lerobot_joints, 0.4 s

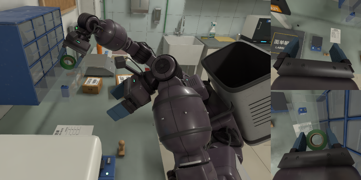R joints 155 38 -75 43 -77 84 -53, 846 13 449, 47 37 -80, 86 0 51, 59. L joints 130 88 -37 113 -98 103 53, 639 283 430, 79 0 -62, 0 -100 0, 94. Torso joints 95. Camera 608 722 733, -5 -86 -50, -100 3 4
{"right_j1.pos": 154.9, "right_j2.pos": 38.0, "right_j3.pos": -75.2, "right_j4.pos": 42.6, "right_j5.pos": -76.8, "right_j6.pos": 83.7, "right_j7.pos": -52.5, "right_grip.pos": 63, "left_j1.pos": 129.9, "left_j2.pos": 87.6, "left_j3.pos": -36.9, "left_j4.pos": 113.5, "left_j5.pos": -98.4, "left_j6.pos": 102.8, "left_j7.pos": 52.7, "left_grip.pos": 100, "t1.pos": 94.9}

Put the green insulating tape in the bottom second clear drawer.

{"right_j1.pos": 153.5, "right_j2.pos": 30.4, "right_j3.pos": -74.7, "right_j4.pos": 25.7, "right_j5.pos": -74.4, "right_j6.pos": 88.5, "right_j7.pos": -60.9, "right_grip.pos": 52, "left_j1.pos": 129.9, "left_j2.pos": 87.5, "left_j3.pos": -36.9, "left_j4.pos": 113.4, "left_j5.pos": -98.5, "left_j6.pos": 102.8, "left_j7.pos": 52.7, "left_grip.pos": 100, "t1.pos": 94.6}
